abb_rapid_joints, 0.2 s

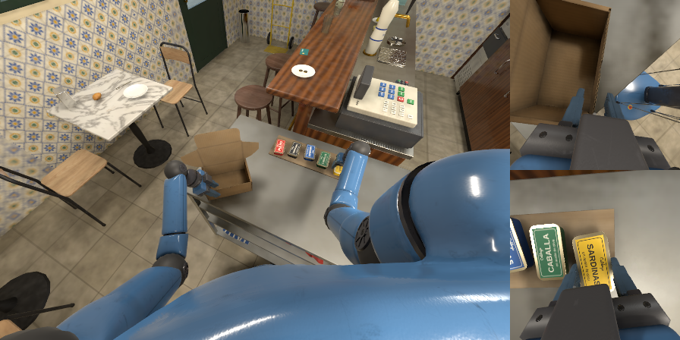R joints 45 22 74 3 -79 -10, 482 -600 43, 24 -17 -96, -58 -82 0, 57. L joints -10 16 87 29 -99 -78, 520 33 86, -3 -48 -88, -100 6 1, 40. Torso joints 801. Base. Head -17 57. Camera 99 -22 834, 53 -16 -83, -30 -95 0
T_ROB_R: MoveAbsJ [44.8,22.1,73.7,2.6,-78.8,-9.7], vmax, fine, tool0;
T_ROB_R: g_MoveTo 57.2;
T_ROB_L: MoveAbsJ [-9.7,15.9,87.3,28.8,-98.8,-77.8], vmax, fine, tool0;
T_ROB_L: g_MoveTo 39.8;
Set_torso [801.0];
Set_base [0.0,0.0,0.0];
Set_head [-17.3,56.5];

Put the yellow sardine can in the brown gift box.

T_ROB_R: MoveAbsJ [42.8,19.0,83.0,2.5,-85.2,-9.5], vmax, fine, tool0;
T_ROB_R: g_MoveTo 45.0;
T_ROB_L: MoveAbsJ [-6.7,17.4,91.2,30.4,-104.8,-77.4], vmax, fine, tool0;
Set_base [-0.1,0.0,0.0];
